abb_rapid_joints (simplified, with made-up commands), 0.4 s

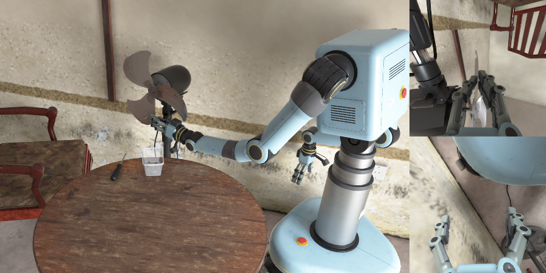R joints -9 -7 94 -7 -72 -1, 267 -198 305, 0 0 -100, 0 100 0, 104. L joints 35 3 54 12 20 -15, 764 288 603, 99 8 10, -10 99 10, 2. Torso joints 192. Camera -400 1358 1463, 54 -66 -51, -75 -66 5
T_ROB_R: MoveAbsJ [-9.3,-6.9,93.7,-6.7,-71.6,-0.6], v10, fine, tool0;
T_ROB_R: g_MoveTo 104.0;
T_ROB_L: MoveAbsJ [35.4,2.9,53.9,12.0,19.8,-15.1], v10, fine, tool0;
T_ROB_L: g_MoveTo 2.3;
Set_torso [191.9];

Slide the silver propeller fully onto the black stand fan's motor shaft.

T_ROB_L: MoveAbsJ [35.4,3.4,54.1,7.8,19.5,-12.1], v50, fine, tool0;
T_ROB_L: g_MoveTo 0.0;
